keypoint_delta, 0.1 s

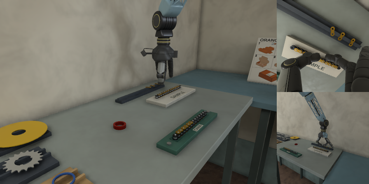R 112 242 923, 0 100 -1, 24 1 97, 13, tips 0 -19 158, 30 121 160, 0 17 160, -30 124 157. Camera 1159, 0 30 95, 100 0 0

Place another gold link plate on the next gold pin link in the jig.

R495500558494500507501500495t500500500i500504496m500500500r500501499
